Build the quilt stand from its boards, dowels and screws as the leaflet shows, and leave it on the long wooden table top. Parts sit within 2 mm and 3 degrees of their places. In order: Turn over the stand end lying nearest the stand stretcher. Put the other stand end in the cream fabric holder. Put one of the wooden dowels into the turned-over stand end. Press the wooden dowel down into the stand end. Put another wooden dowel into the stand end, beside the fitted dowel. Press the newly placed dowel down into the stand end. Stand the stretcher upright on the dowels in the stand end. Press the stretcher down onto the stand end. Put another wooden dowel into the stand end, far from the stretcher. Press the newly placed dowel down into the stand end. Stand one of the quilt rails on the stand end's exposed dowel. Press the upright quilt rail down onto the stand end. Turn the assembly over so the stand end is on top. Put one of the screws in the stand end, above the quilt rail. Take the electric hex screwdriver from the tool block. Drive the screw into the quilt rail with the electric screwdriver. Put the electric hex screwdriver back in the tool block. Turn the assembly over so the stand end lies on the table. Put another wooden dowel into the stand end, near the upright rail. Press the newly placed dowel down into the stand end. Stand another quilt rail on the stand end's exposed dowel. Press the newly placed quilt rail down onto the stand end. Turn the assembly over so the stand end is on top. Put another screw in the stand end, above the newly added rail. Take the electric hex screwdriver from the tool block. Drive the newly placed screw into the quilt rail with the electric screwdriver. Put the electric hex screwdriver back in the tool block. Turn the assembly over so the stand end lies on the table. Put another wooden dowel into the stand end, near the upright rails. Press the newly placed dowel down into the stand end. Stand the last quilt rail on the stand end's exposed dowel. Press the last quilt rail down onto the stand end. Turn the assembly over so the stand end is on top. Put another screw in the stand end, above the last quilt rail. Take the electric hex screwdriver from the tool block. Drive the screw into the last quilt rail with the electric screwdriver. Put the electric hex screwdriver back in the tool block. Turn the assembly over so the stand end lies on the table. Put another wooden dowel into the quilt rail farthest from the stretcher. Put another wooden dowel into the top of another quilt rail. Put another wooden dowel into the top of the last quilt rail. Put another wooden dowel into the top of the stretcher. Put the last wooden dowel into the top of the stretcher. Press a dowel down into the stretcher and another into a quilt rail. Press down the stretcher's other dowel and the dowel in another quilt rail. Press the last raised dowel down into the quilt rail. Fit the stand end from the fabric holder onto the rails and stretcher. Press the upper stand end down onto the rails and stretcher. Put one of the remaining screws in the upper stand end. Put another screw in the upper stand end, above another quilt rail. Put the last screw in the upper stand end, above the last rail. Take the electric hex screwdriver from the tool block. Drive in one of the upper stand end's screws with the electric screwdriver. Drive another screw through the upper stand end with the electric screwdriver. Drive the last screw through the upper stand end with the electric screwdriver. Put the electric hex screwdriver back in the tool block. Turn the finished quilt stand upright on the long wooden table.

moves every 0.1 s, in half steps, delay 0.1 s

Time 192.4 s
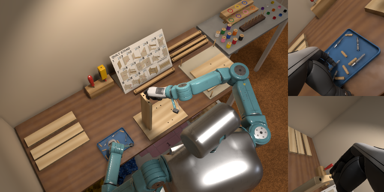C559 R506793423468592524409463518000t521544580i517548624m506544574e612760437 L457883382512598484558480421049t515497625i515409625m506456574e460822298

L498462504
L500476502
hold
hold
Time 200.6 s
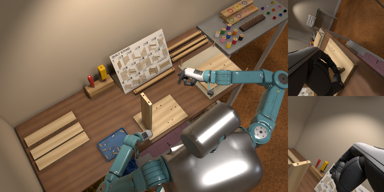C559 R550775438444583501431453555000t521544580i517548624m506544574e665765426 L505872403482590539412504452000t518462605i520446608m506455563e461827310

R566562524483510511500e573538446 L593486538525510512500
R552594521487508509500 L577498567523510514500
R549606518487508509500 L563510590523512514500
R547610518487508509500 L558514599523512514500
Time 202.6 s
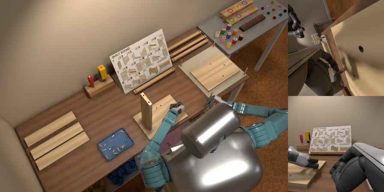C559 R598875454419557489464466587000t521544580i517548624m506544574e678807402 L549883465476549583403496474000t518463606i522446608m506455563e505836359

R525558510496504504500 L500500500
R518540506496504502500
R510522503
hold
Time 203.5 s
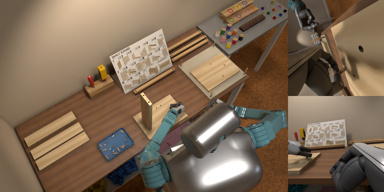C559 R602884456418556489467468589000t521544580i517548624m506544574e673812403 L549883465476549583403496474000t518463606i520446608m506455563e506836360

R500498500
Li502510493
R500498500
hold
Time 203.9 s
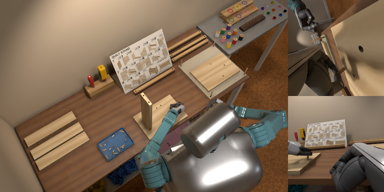C559 R602884456418556489467468589000t521544580i517548624m506544574e673812403 L549883465476549583403496474000t519463606i520446608m506455563e506836359

hold
L500502502504500498500
L502502504506500497500
L502502502504500496500
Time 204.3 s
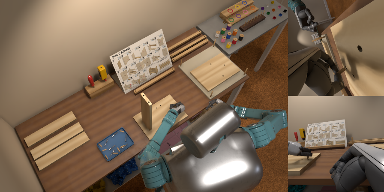C559 R602884456418556489467468589000t521544580i517548624m506544574e673812403 L549883466476548584403497474000t519463606i520446608m506455563e506836359

hold
L498506500
L500510500
L502506496e496498504
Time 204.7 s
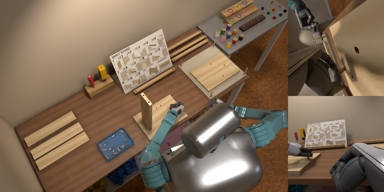C559 R602884456418556489467468589000t521544580i517548624m506544574e673812403 L549884466477548585403498474000t519463606i520446608m506455563e506836360

L503502494
L501500492
L503500492
L503502494
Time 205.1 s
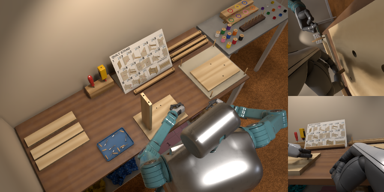C559 R602884456418556489467468589000t521544580i517548624m506544574e673812403 L550885465477547585403498474000t519463606i520446608m506455563e506836359

hold
L500502498
hold
hold
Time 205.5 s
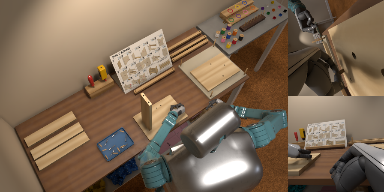C559 R602884456418556489467468589000t521544580i517548624m506544574e673812403 L550885464477547585403498474000t519463606i520446608m506455563e506836359

hold
L500506500
L500510500
hold
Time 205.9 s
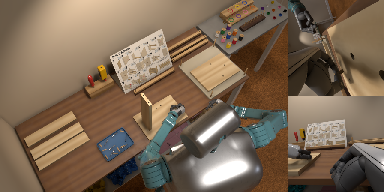C559 R602884456418556489467468589000t521544580i517548624m506544574e673812403 L550886464477547585403498474000t519463606i520446608m506455563e506836359

hold
L500500500
hold
hold
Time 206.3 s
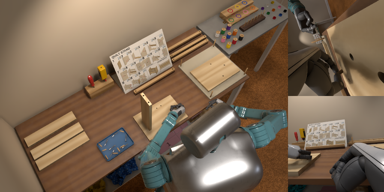C559 R602884456418556489467468589000t521544580i517548624m506544574e673812403 L550886464477548585403498474000t519463606i520446608m506455563e506836359

hold
Lt501492496i501510493
L500502500t500496499i500504498
L500504500t500501500i500499500
hold
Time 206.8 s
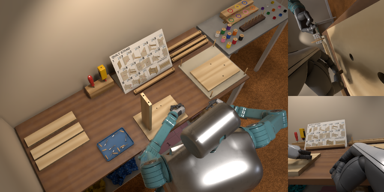C559 R602884456418556489467468589000t521544580i517548624m506544574e673812403 L550886464477547585403498474000t518463606i520445608m506455563e506836359

Lt500502500i500498500
Lt500503500i500498500
Lt501505501i500495500m500500501
Lt500505501i499494500m500501505
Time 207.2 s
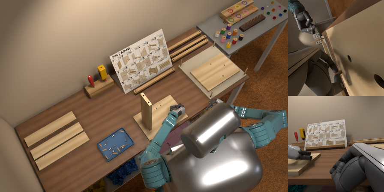C559 R602884456418556489467468589000t521544580i517548624m506544574e673812403 L550886464476548585403498474003t518466606i520442608m506455563e506836359

Lt500502500m500500506
Lt499500500m500500506
Li499499500m500500506
Li499500500m500501505
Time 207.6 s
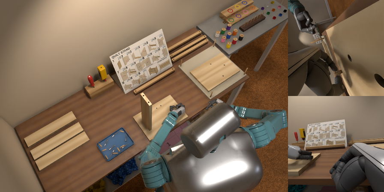C559 R602884456418556489467468589000t521544580i517548624m506544574e673812403 L550886464477548585403498474006t518468607i518438608m506456572e506836359

hold
hold
Le494496505
L501496494
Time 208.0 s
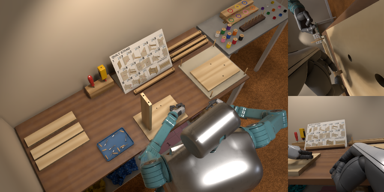C559 R602884456418556489467468589000t521544580i517548624m506544574e673812403 L550886464476547585403498474006t518468607i518438608m506457574e506836359

L503492486
L508488475
L509482469
L506486476
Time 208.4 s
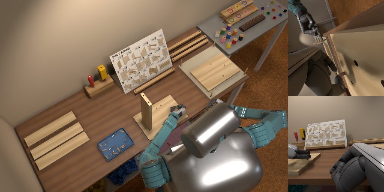C559 R602884456418556489467468589000t521544580i517548624m506544574e673812403 L551884460477548585403498474006t518468607i518438608m506457574e504838355

L503492490
hold
hold
B498498500
B492488500
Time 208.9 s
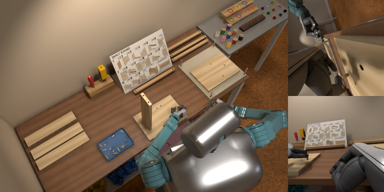C559 R602884456418556489467468589000t521544580i517548624m506544574e673812402 L552883458476548585403498474006t518468607i518438608m506457574e504838353

B484476500
B478466500
B478465499
R502500500 B482472499
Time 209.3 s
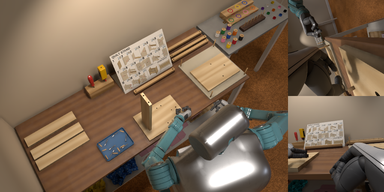C559 R615884453418556489467468589000t521544580i517548624m506544574e688812399 L565882455477547585403498474006t518468607i518438608m506457574e518838350

B491486500
hold
L494502501
hold
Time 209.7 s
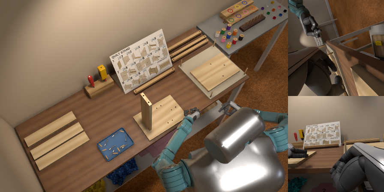C559 R622884452418556489467468589000t521544580i517548624m506544574e692812398 L571883454477548585403498474006t518468607i518438608m506457574e523839349

hold
hold
hold
R484488503503498494500
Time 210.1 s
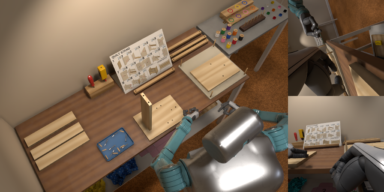C559 R622884452418556489467468589000t521544580i517548624m506544574e692812398 L571883454477547585403498474006t518468607i518438608m506457574e522838349

R465474505503494486500e509472517
R447456510506492480500e510458527
R433446510508490475500e507450533
R421438511509486471500e499448540
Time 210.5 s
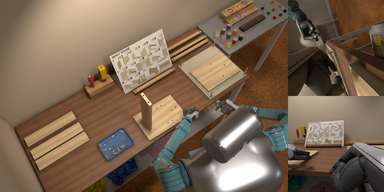C559 R614878453424564488460469586000t521544580i517548624m506544574e694805403 L571883454477547585403498474006t518468607i518438608m506457574e522838349

R417434511509486469500e488448547
R415434511511486467500e475450552
R413436511511484467500
R411446510511482469500
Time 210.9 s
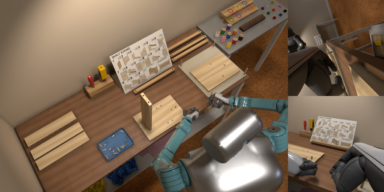C559 R597865455443581486445474579000t521544580i517548624m506544574e689794413 L571883454477547585403498474006t518468607i518438608m506457574e522838349

R411462512514480473500
R406492514522474482500
R402520514525468490500
R401536512527462494500
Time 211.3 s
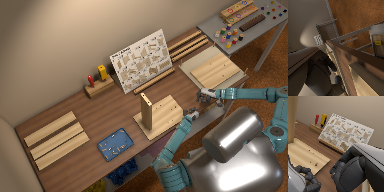C559 R578860458459591489428476565000t521544580i517548624m506544574e672790426 L571883454477547585403498474006t518468607i518438608m506457574e522838349

R402540514526462496500
R404540514528462496500
R409542510526464496500
R433544506518474496500
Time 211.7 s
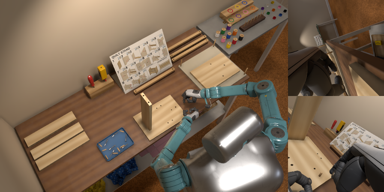C559 R556870461465594497412468534000t521544580i517548624m506544574e645789432 L571883454477547585403498474006t518468607i518438608m506457574e522838349

R461546505510486497500
R486542503
R496530500502500500500
R500516500
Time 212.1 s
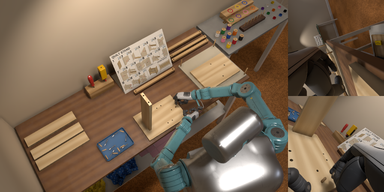C559 R551878461466594499409467527000t521544580i517548624m506544574e635795430 L571883454477548585403498474006t518468607i518438608m506457574e522838349

hold
hold
hold
hold
hold
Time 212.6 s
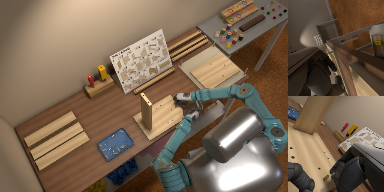C559 R551879462466594500409467527000t521544580i517548624m506544574e635795430 L571883454477547585403498474006t518468607i518438608m506457574e522838349

hold
R498500500
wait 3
R502506500
R502512498
R502516498
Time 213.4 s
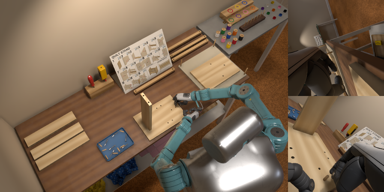C559 R551880461466594500409467527000t521544580i517548624m506544574e635796429 L571883454477548585403498474006t518468607i518438608m506457574e522838349

R500516500
R500516500
R500516500
R502520500i499505502
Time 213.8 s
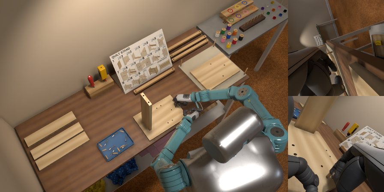C559 R551882461466594500410467527000t521544580i518547624m506544574e634798428 L571883454477547585403498474006t518468607i518438608m506457574e522838349

R502524498i500500501
R504524498i499505502
Ri499502501
Ri499502500
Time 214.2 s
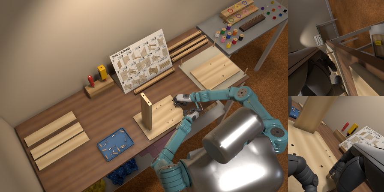C559 R550882462465594500410466527000t521544580i517546624m506544574e633799428 L571883454477547585403498474006t518468607i518438608m506457574e522838349

hold
hold
R504530496i499506502
R504534496i499502501
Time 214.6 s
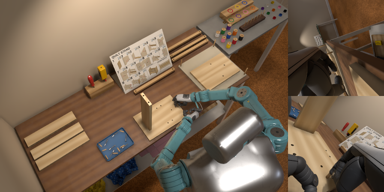C559 R550883462465593500410466527000t521544580i518546623m506544574e633799428 L571883454477547585403498474006t518468607i518438608m506457574e522838349

R506536497i498507503
Ri499503501
Ri499505502
R506536497i499504501
Ri500500501
Ri499504502
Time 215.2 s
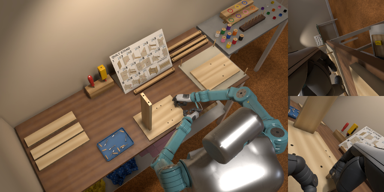C559 R550883462464593500410466527000t521544580i518545622m506544574e632799428 L571883454477547585403498474006t518468607i518438608m506457574e522838349

Ri500499500
R506516497i500499499
R502484498
R506454499i500497499
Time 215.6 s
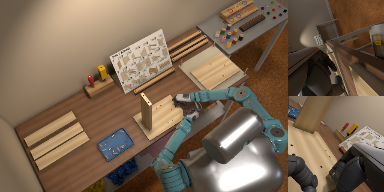C559 R550882462466594500410467527000t521544580i518545623m506544574e634797429 L571883454477547585403498474006t518468607i518438608m506457574e522839349

R518430496498504502500
R543428488494508501500i499502502
R564434479490512501500i499505502
R576438476490514501500
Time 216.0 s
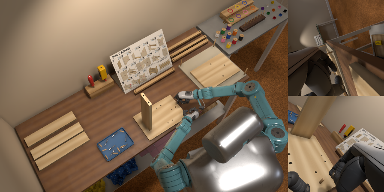C559 R556869460466594499411468531000t521544580i518544623m506544574e649788432 L571883454477547585403498474006t518468607i518438608m506457574e522838349

R581440473490514503500
R581440473488514503500i500501501
R581440473488514501500
R572444474488512501500
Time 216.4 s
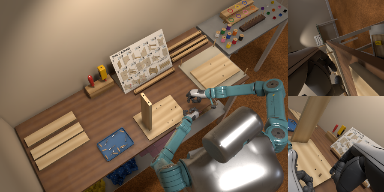C559 R573856454464593496415469543000t521544580i517548624m506544574e672781427 L571883454477547585403498474006t518468607i518438608m506457574e522838349

R562454477490510501500
R548466482492508501500
R531478489494506501500
R517488493
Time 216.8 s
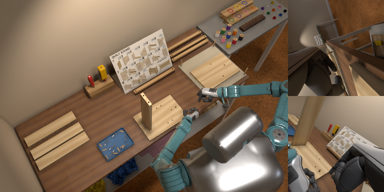C559 R585847450462592493419471551000t521544580i517548624m506544574e684775422 L571883454477547585403498474006t518468607i518438608m506457574e522838349

R506496497
hold
hold
hold
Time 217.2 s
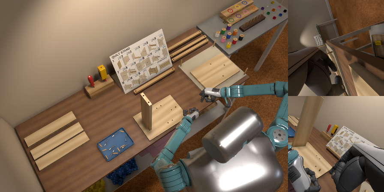C559 R587846449462592492420472552000t521544580i517548624m506544574e684774422 L571883454477547585403498474006t518468607i518438608m506457574e522838349

L487490487497496492500
L470480473491490483500
L451470460486484477500
L438464453481478468500
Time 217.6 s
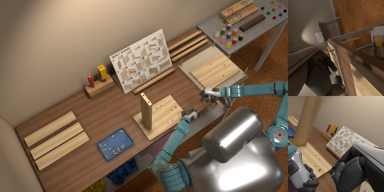C559 R587846450462592492419472552000t521544580i517548624m506544574e684774422 L564878448476557579406508466006t518468607i518438608m506457574e516840344

L426458446479474464500
L423456441477474460500
L419456441477472460500
L417454443475472460500
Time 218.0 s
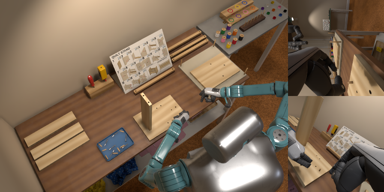C559 R587846449462592492420472552000t521544580i517548624m506544574e684774422 L547870435482575564420526446006t518468607i518438608m506457574e504840331

L419454441475472460500
L417456441476472458500
L417458441478472458500
L417456441477472460500e453474440
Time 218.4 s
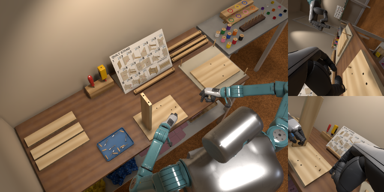C559 R587846450462592492420472552000t521544580i517548624m506544574e684774422 L532862423494587549439536429006t518468607i518438608m506457574e493837318

L417456441475472460500e453468442
L415458443475472460500e449460443
L415460443475472460500e447452441
L415460441475472460500e449444439
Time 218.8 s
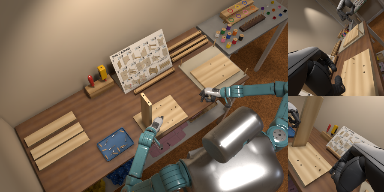C559 R587846450462592492420472552000t521544580i517548624m506544574e684774422 L516853410512593534466536413006t518468607i518438608m506457574e482828305

L415458439475472460500e451436438
L417458441475474460500e457434440
L428464448479478464500
L441472459484480471500
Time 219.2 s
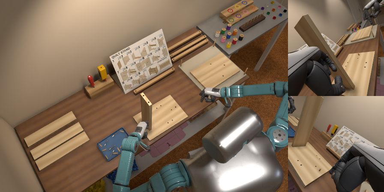C559 R587846449462592492420472552000t521544580i517548624m506544574e684774422 L499844397533592522492526404006t518468607i518438608m506457574e473815293

L458480470488486481500
L473488482491492487500
L487494491497496494500
hold
